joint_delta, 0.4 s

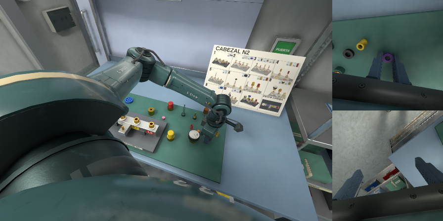R joints 117 56 -95 121 -68 97 -114, 358 -214 330, 0 0 -100, 0 100 0, 110. L joints 78 39 -106 94 -102 68 -24, 458 188 23, 0 1 -100, -99 -14 0, 21. Torso joints 494. Base. Head 47 46. Camera 84 59 563, 47 51 -72, 73 -68 0

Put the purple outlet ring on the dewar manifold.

L525520510533513526504490 B500500500
